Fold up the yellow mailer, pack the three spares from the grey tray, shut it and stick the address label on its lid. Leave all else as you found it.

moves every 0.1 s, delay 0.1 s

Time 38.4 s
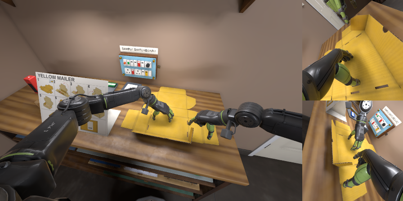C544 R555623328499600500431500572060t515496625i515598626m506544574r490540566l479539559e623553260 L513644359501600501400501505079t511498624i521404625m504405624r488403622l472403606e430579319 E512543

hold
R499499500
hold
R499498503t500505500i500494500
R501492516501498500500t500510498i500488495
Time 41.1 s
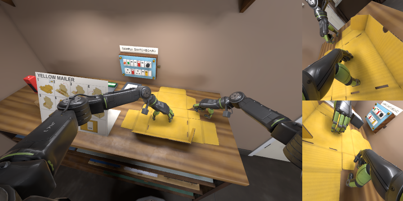C544 R574642368491599506420489558024t516520607i516574608m506544574r490540566l479539559e602576282 L513644358501600501400501505079t511499624i521404626m504405624r488403622l472403606e430579319 E512543

R499499500
hold
R498501500
R496511498
R494521496
R492516498
R490505500
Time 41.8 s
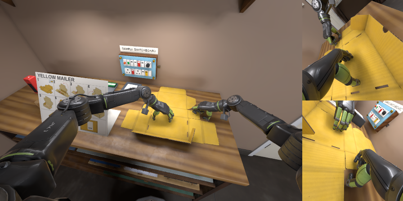C544 R572648367491599506420489559024t516520606i516574608m506544574r490540566l479539559e600579282 L513644358501600501400501505079t511499624i521404626m504405624r488403622l472403606e430579319 E512543

R489501501
R490501501
R493501500t501500501
hold
hold
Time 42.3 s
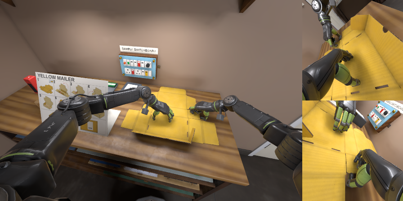C544 R569648368492599506420490559024t515519606i516574608m506544574r490540566l479539559e599579283 L513644359501600501400501505079t511499624i521404626m504406624r488403622l472403606e430579319 E512543

R495501499t502500501
R494501500
Rt503500500
Rt503501500
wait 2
R494499499t503502500
R494496499
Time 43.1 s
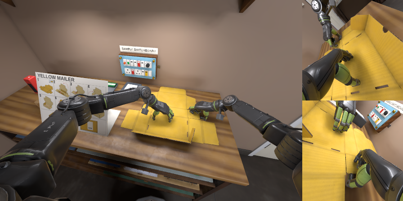C544 R569648369492599506420490559026t516518607i516574608m506544574r490540566l479539559e598579283 L513644359501600501400501505079t511499624i521404626m504406624r488403622l472403606e430579319 E512543

R493492499
R493487499t504503499
R492484500
R491485500t504504498e503489501
R490486500
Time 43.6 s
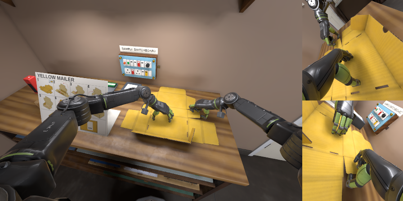C544 R568644368492599506420490558026t516518607i516574608m506544574r490540566l479539559e600577283 L513644358501600501400501505080t512500624i521404626m504406624r488403622l472403606e430579319 E512543

R488486501t504505498
R487487501 L494513496
R486490501t504504499
R489495500
hold
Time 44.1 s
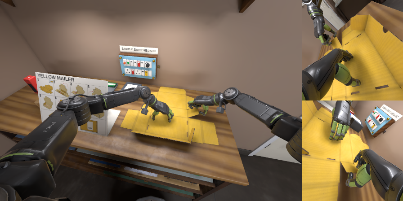C544 R565636369492599506420490559024t517520606i516574608m506544574r490540566l479539559e601572283 L513644359501600501400501505080t512500624i521404626m504406624r488403622l472403606e430579319 E512543

hold
hold
R503497498
R511495496t503502500
R515505496t499499501
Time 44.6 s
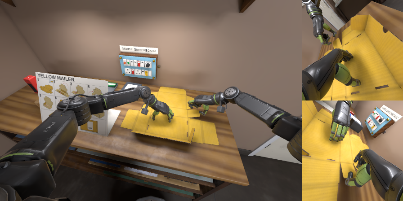C544 R565636369491599506419490558022t519521605i516574608m506544574r490540566l479539559e602572283 L513644358501600501400501505080t512500624i521404626m504406624r488403622l472403606e430579319 E512543

R513520496t497498501
R511527498t496498501
R508526498
R502516499t499499500
R495506500
